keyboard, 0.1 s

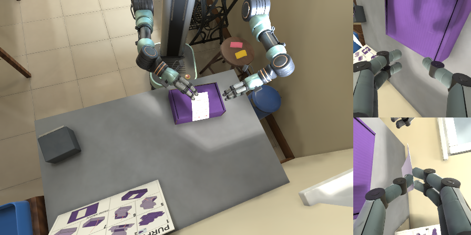R 139 681 336, 81 23 -54, 7 -95 -30, 0, tips 0 -6 145, 12 8 146, -12 8 146. L 315 731 364, -66 71 -26, 66 70 26, 33, tips 0 25 145, 12 -25 147, -12 -24 147. Base. Camera 895, 10 94 33, 99 -11 0

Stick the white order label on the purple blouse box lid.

-
